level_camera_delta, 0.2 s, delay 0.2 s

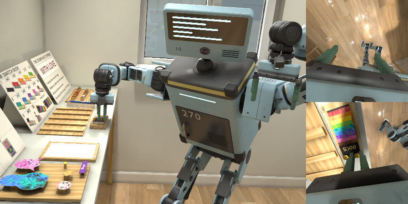R -219 523 1467, 0 100 0, 100 0 4, 16. L 390 244 934, 0 100 0, -80 0 60, 110. Base. Camera 1378, 2 28 96, 100 -7 0

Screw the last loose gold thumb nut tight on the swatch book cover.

R500500500499426501515 L500500500 B500500500
